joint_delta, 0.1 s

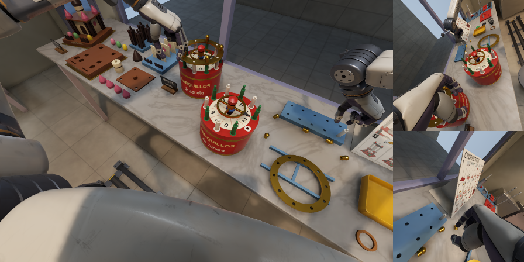R joints 115 43 -131 96 80 -97 139, 547 -381 136, -2 -6 -100, -5 -100 6, 9, tips 15 30 124, 15 64 125, 7 43 74, -10 40 66, -22 39 59. L joints 112 55 -101 92 126 -68 -42, 546 218 275, 0 1 -100, -26 96 1, 33, tips 15 -22 125, 24 -71 126, 6 -71 125, -10 -40 66, -21 -39 60. Torso joints 632. Camera 118 18 550, 53 14 -84, 26 -97 0

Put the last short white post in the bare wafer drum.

R450517514394473515458501t500500500i500500500m500500500r500500500l500500500 L499500500499500500499499t500500500i500500500m500500500r500500500l500500500
